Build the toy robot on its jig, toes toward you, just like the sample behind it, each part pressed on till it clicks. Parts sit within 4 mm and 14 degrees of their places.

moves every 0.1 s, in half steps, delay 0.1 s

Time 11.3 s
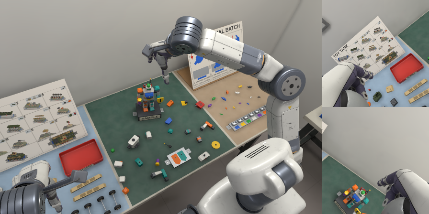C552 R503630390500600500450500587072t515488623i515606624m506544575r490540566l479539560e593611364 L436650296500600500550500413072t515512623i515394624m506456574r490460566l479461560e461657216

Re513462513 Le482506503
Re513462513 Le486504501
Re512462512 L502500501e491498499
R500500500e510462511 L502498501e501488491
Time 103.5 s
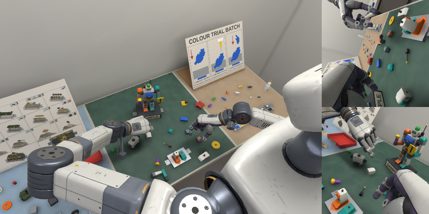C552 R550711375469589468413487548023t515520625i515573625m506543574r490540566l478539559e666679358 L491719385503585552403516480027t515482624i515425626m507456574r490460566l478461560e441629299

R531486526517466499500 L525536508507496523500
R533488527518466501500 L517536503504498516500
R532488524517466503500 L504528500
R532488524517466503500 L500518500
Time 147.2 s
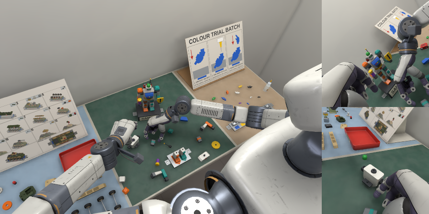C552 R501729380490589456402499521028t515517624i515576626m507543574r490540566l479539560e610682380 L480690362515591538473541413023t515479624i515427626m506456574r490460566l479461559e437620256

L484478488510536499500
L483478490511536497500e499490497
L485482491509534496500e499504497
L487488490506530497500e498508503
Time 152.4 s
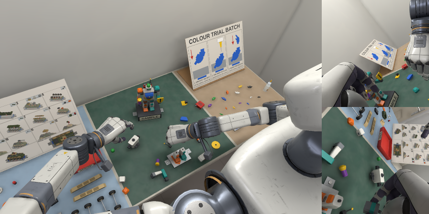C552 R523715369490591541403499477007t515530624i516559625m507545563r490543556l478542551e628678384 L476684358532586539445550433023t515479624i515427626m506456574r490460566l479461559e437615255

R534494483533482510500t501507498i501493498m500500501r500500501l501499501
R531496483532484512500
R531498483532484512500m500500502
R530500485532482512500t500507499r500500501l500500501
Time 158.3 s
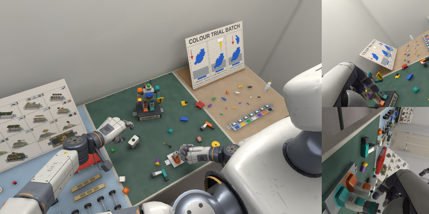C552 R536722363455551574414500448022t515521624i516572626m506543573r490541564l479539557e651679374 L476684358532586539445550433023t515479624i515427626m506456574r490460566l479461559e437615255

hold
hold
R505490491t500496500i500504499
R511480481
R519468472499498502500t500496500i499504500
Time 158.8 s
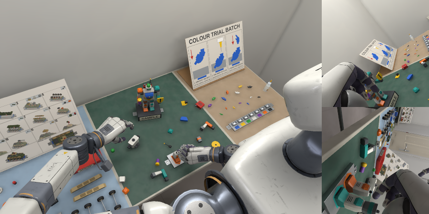C552 R536721362455551573414500448024t515520624i516574625m506544574r490541566l479539559e651679373 L476684358532586539445550433023t515479624i515427626m506456574r490460566l479461559e437615255

R526462469494498506500e525486501
R527468481485494514500
R525480501476490521500
R524492514469486521500
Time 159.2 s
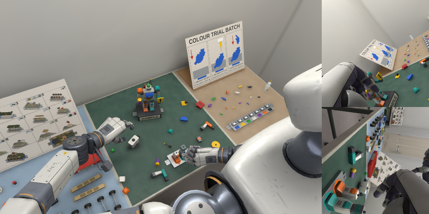C552 R541715357451553570416493446028t515517624i515577626m506544574r490541566l479539559e657676373 L476684358532586539445550433023t515479624i515427626m506456574r490460566l479461559e437615255

R521498519468484518500
R520502526468482511500
R519504527466482506500
R518504532466482503500
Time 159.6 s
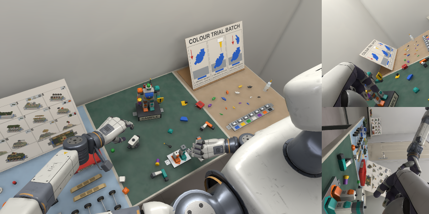C552 R545714361436561547426467441028t515517624i515577626m506544574r490541566l479539559e668667373 L476684358532586539445550433023t515479624i515427626m506456574r490460566l479461559e437615255

R518506532466480499500
R517508534467480492500
R515506534468482488500
R512506535468484483500
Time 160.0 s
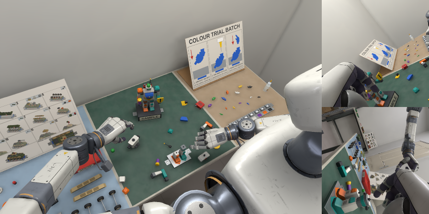C552 R549716366433571522433455441028t515517624i515577626m506544574r490541566l479539559e673663371 L476683358532586539445550433023t515479624i515427626m506456574r490460566l479461559e437615255

R512508535468486479500e481474544
R511508532470488475500
R512508530474490473500
R510508529475492471500
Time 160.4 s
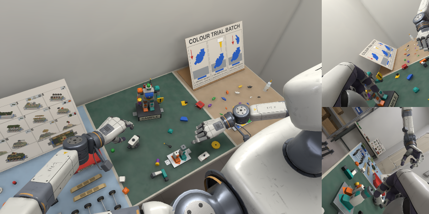C552 R552718373445583498431453445028t515517624i515577626m506544574r490541566l479539559e669658380 L476684358532587539445550433023t515479624i515427626m506456574r490460566l479461559e437615255

R508508530476494470500
R507508527477496468500
R505508526478498466500
R506508525481500465500
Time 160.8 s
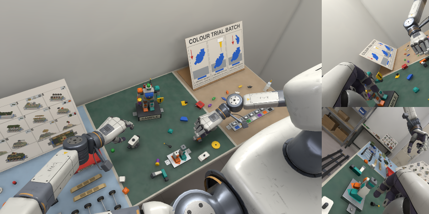C552 R555720378465592480423460450028t515517624i515577626m506544574r490541566l479539559e663654388 L476684358532587539445550433023t515479624i515427626m506456574r490460566l479461559e437615255

R506508522484500465500
R504510521485502463500
R502512520485504463500
R502512520486506464500
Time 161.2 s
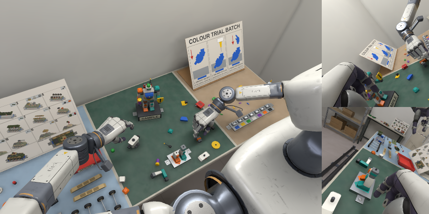C552 R557722382490594469414475455028t515517624i515577626m506544574r490541566l479539559e655651395 L476684358532587539445550433023t515479624i515427626m506456574r490460566l479461559e437615255

R503514518487508462500
R503518515489510463500
R502524513491508469500
R500526507495504481500
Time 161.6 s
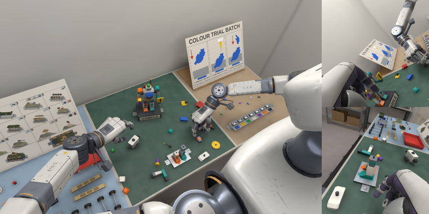C552 R558726386512591460408496462028t515517624i515577626m506544574r490541566l479539559e646650400 L476684358532587539445550433023t515479624i515427626m506456574r490460566l479461559e437615255

R501522503
R500514500
hold
hold
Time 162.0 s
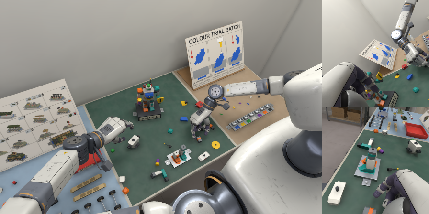C552 R559729386517589458407500463028t515517624i515577626m506544574r490541566l479539559e642651400 L476684358532587539445550433023t515479624i515427626m506456574r490460566l479461559e437615255

R500500500
hold
hold
hold
R500498500
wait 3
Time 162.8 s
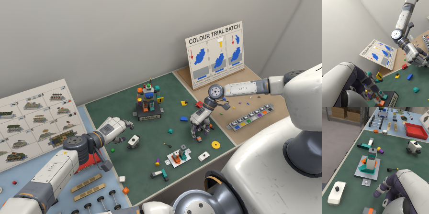C552 R559729386517589459407500463028t515517624i515577626m506544574r490541566l479539559e642651400 L476684358532586539445550433023t515479624i515427626m506456574r490460566l479461559e437615255

R498520499t500506500i500494500
R498540499
R500542500499500502500i500494500
R500528500t500504500i500494500
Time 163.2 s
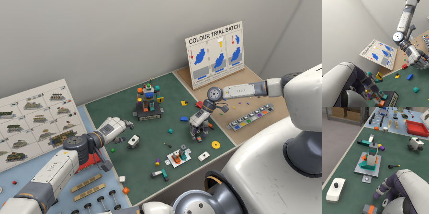C552 R558734386517589458407500463021t515522624i515572626m506544574r490541566l479539559e641653400 L476684358532587539445550433023t515479624i515427626m506456574r490460566l479461559e437615255

R500518500t500503500i500494500
R500510500t500503500i500494500
R500504500t500503500i501494500
Rt500504500i501494500
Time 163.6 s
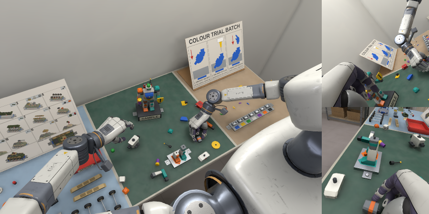C552 R558738386516589458407499463014t515525624i515566626m506544574r490541566l479539559e640656399 L476684358532586539445550433023t515479624i515427626m506456574r490460566l479461559e437615255

Rt500504500i501494500
Rt499504500i500494500
Rt500502500i500497500
Rt500505499i501494498
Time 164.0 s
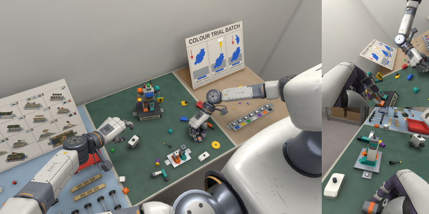C552 R558738386516589458407499463009t515528625i516560626m506544574r490541566l479539559e640656399 L476684358532586539445550433023t515479624i515427626m506456574r490460566l479461559e437615255

Rt501510497i502489496m500500497r500500497l500501498
Rt501515495i502485494l501500497
Ri502487495m500500497r500500497l501501497
Rt501516496i502486495m500500497r500500497l501501498
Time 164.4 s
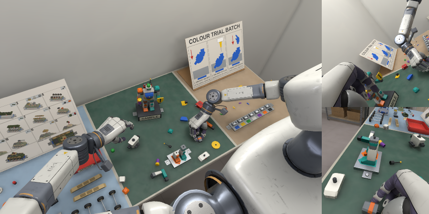C552 R558738386516589458407499463007t515529624i516558625m506544572r490541563l479539557e640656399 L476684358532587539445550433023t515479624i515427626m506456574r490460566l479461559e437615255

R500498500m500500497r500500497l501500498
R500486500m500500497r500500497l500500498
R500472500
R498456499501496503500t502514496i503485495m500500497r500501497l500500498
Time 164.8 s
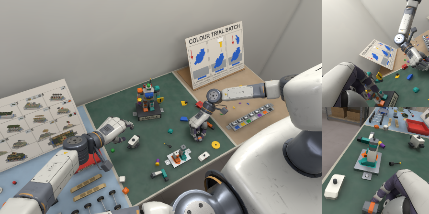C552 R558736386516589458407499463007t515530624i516559626m506544568r490540560l479540554e640655399 L476684358532586539445550433023t515479624i515427626m506456574r490460566l479461559e437615255

R494446499503490506500
R487452499505482515500m500500497r500501498l500501498
R483464497507474520500
R481474493507470523500m500501498r499501498
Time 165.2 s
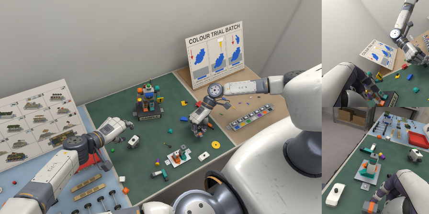C552 R556726386513592462411494454007t515530624i517559626m506544565r490541557l479540552e642651400 L476684358532586539445550433023t515479624i515427626m506456574r490460566l479461559e437615255

R479478492509470524500
R481482489509470524500m500501498r499501499l500501499
R481484489508472526500
R480486486506472525500
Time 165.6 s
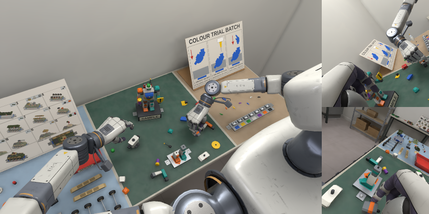C552 R552722384504596471426483435008t515530624i517559626m506545563r490542556l478542551e640652401 L476684358532587539445550433023t515479624i515427626m506456574r490460566l479461559e437615255

R479486488508472526500
R480488486508472526500
R481488484508472526500
R481488484508474526500
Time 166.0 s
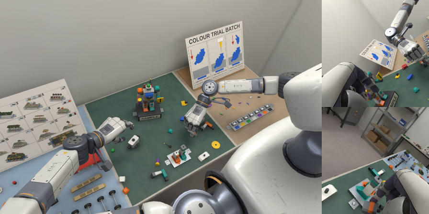C552 R547719382491597476445475420008t515530624i517559626m506545562r489542556l478542551e638653401 L476684358532586539445550433023t515479624i515427626m506456574r490460566l479461559e437615255

R481490484507474527500
R482490483507474527500
R482490483507474527500t503515496r500501500
R482490483507474527500
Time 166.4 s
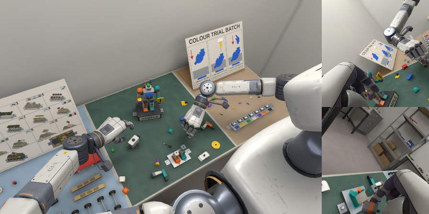C552 R543716378476594478468471410008t515530624i517559626m506545562r489543556l478542551e636655400 L476684358532586539445550433023t515479624i515427626m506456574r490460566l479461559e437615255

R482492483506474529500
R482492483506476529500
R483494481506476529500
R483492481506476529500
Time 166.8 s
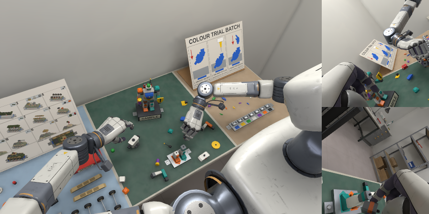C552 R538714374460589477492471405008t516530624i517559626m506545562r490543556l478542551e634658399 L476684358532586539445550433023t515479624i515427626m506456574r490460566l479461559e437615255

R485494482506476529500
R486496480505476531500
R486496480505478531500
R486496480507478532500
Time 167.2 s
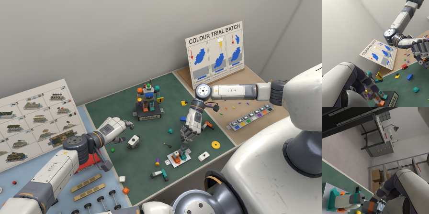C552 R534713370446579472515476404008t516530624i517559626m506545562r490543556l478542551e632661398 L476684358532586539445550433023t515479624i515427626m506456574r490460566l479461559e437615255

R487498478507478532500
R489500479505478531500
R488502481505478531500
R491506481504480533500
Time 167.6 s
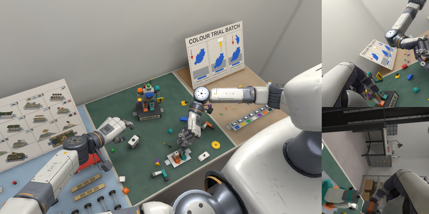C552 R531712365433566465535486407008t516530624i517559626m506545562r490543556l478542551e630664396 L476684358532586539445550433023t515479624i515427626m506456574r490460566l479461559e437615255

R491510481504480533500
R494522483504484525500
R495532488502488520500
R500532493503492511500
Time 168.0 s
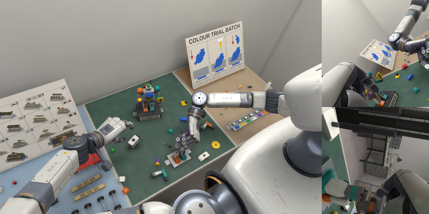C552 R529715361426552457549498413008t516530624i517559626m506545562r490543556l478542551e628669393 L476684358532587539445550433023t515479624i515427626m506456574r490460566l479461559e437615255

R499526497
R500514500500500500500
hold
hold
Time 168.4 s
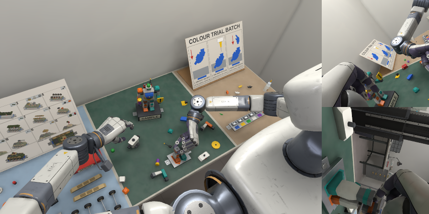C552 R529719361425550456551500414008t516530624i517559626m506545562r490543556l478542551e627671391 L476684358532586539445550433023t515479624i515427626m506456574r490460566l479461559e437615255

Rt504523492i503477490m500500501
Rt505532486i505468483
Rt505533485
Ri507468483
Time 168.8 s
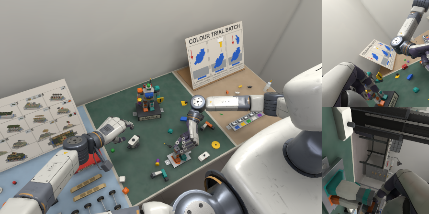C552 R529719361425550456551500414007t518531624i516559626m506545563r490543556l478542551e627671391 L476684358532586539445550433023t515479624i515427626m506456574r490460566l479461559e437615255

Rt503532486i507467483
Rt502532486
R500502500502498501500
R500504500507490509500
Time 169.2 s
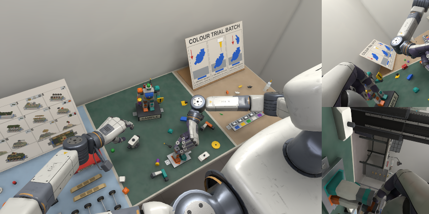C552 R529719361425550456551500414006t519531624i516559626m506545563r490543556l478542551e627671391 L476684358532586539445550433023t515479624i515427626m506456574r490460566l479461559e437615255

R501504498512482514500
R501504498510486511500t501532486m500500499
R498504499
R498506499
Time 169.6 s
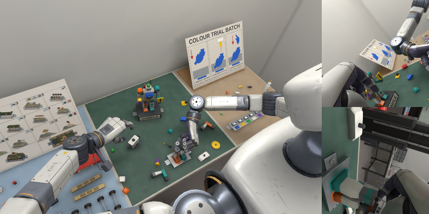C552 R529720360426547452558509419006t518531624i516559626m507545563r490543556l478542551e626671391 L476684358532586539445550433023t515479624i515427626m506456574r490460566l479461559e437615255

R500506500
R500506500
R500506500t500532486i507466482
hold
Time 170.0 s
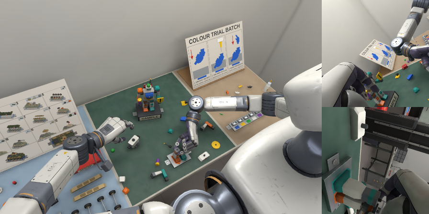C552 R529721360426547452558509419006t518531624i516559626m507545562r490543556l478542551e625671391 L476684358532586539445550433023t515479624i515427626m506456574r490460566l479461559e437615255

hold
hold
R500506500500502500500
R500512500500504500500
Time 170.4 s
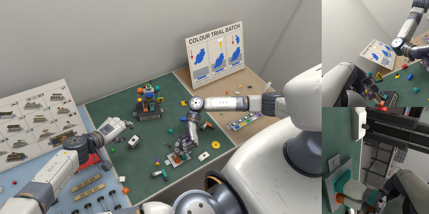C552 R529721360426547452558509419006t517531624i516559626m507545562r490543556l478542551e625671391 L476684358532586539445550433023t515479624i515427626m506456574r490460566l479461559e437615255

R500516500500504500500
R500518500500504500500
R499518502
R499514502
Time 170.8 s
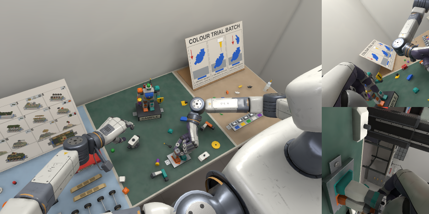C552 R530722360424546454556509418006t513532624i516559626m507545562r490543556l478542551e626672390 L476683358532586539445550433023t515479624i515427626m506456574r490460566l479461559e437615255

R498506503501498498500
R498498503501494498500
R496494502
R497492501
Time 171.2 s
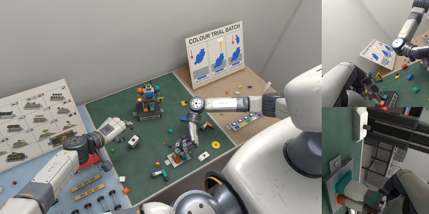C552 R530722360426547452558509419006t514532624i516559626m507545562r490543556l478542551e626672391 L476684358532586539445550433023t515479624i515427626m506456574r490460566l479461559e437615255

hold
hold
hold
hold
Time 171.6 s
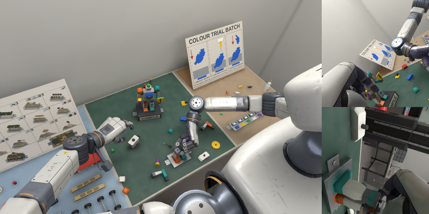C552 R530721360426547452558509419006t515531624i516559626m507545562r490543556l478542551e625671391 L476683358532586539445550433023t515479624i515427626m506456574r490460566l479461559e437615255

R499494502
R499490502
R499488502
R500492500
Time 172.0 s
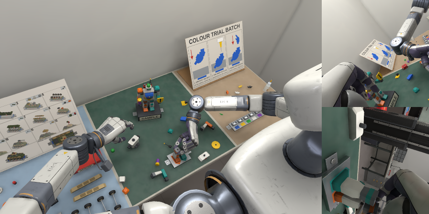C552 R529720360426547452558509419006t514531624i516559626m507545562r490543556l478542551e626671391 L476684358532586539445550433023t515479624i515427626m506456574r490460566l479461559e437615255

R500494500
hold
hold
Rt503532486
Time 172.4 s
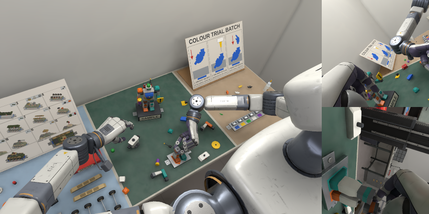C552 R529719360426547452558509419006t514531624i516559626m507545562r490543556l478542551e626670392 L476684358532586539445550433023t515479624i515427626m506456574r490460566l479461559e437615255

R500502500498500499500
R500504500494504494500
R501504498488510488500
R501504498485512486500
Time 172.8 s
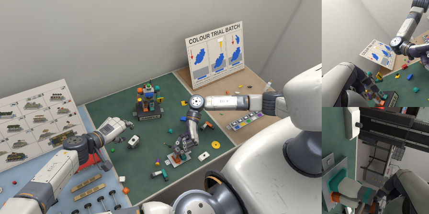C552 R529719360426548452556505418006t511532623i516559626m507545562r490543556l478542551e626671391 L476684358532586539445550433023t515479624i515427626m506456574r490460566l479461559e437615255

R500506500487510487500
R498506499491506492500
R500504500
R500504500
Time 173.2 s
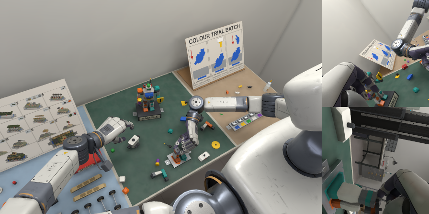C552 R529720360427549453551494414005t509532623i516559626m507545562r490543556l478542551e625672390 L476684358532587539445550433023t515479624i515427626m506456574r490460566l479461559e437615255

R500506500t509531487
R500508500
R502506501
R502506501
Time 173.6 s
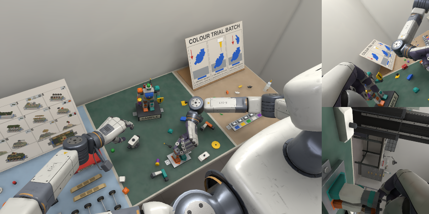C552 R529721360427549453551494414005t509532623i516559626m507545562r490543556l478542551e625672390 L476684358532586539445550433023t515479624i515427626m506456574r490460566l479461559e437615255

hold
Rt511531487
hold
hold
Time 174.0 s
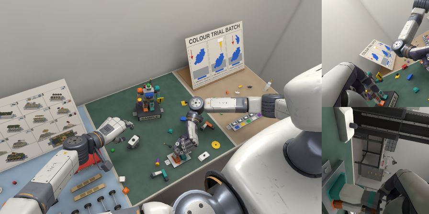C552 R529721360427549453551494414005t508532623i516559626m507545562r490543556l478542551e625673390 L476684358532586539445550433023t515479624i515427626m506456574r490460566l479461559e437615255

R502498501
R502492501499502497500t512531486
R498494503490504494500
R497498505482508492500
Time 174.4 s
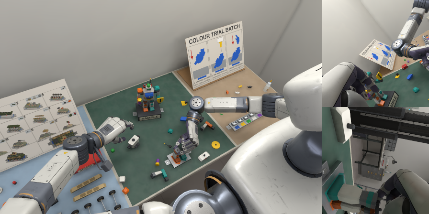C552 R529720360427549453550492414006t511532623i516559626m507545562r490543556l478542551e626672390 L476684358532586539445550433023t515479624i515427626m506456574r490460566l479461559e437615255

R498502503485506494500
R499504502
R500506500
R501506498
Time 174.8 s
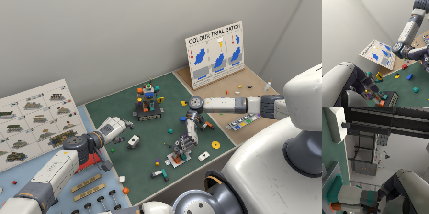C552 R529721361427548451547483413006t515531624i516559626m507545562r490543556l478542551e624673389 L476684358532586539445550433023t515479624i515427626m506456574r490460566l479461559e437615255

R501508498
R500506500
Rt505532486
R500504500
